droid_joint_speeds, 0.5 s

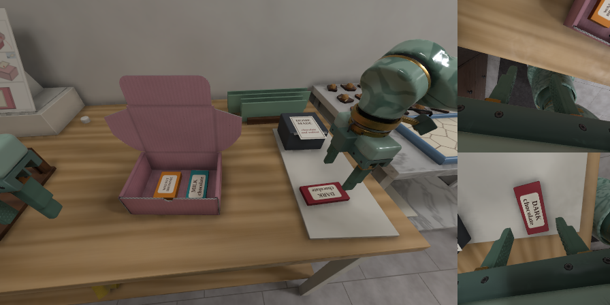R joints 125 67 -101 124 -117 111 -69, 453 -298 907, 0 0 -100, -100 1 0, 66. L joints 154 62 -116 132 151 -108 99, 397 249 978, 1 0 -100, 0 -100 0, 50. Torso joints 183. Base. Head -8 44. Camera 227 -19 1220, 71 -10 -69, -14 -99 0

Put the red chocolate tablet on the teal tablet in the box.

[-0.17, 0.01, -0.04, 0.03, -0.08, -0.18, 0.10, 0.40, 0.00, 0.00, 0.00, 0.00, 0.00, 0.00, 0.00, 0.54, 0.000, 0.000, 0.000, 0.000, 0.00, 0.00]
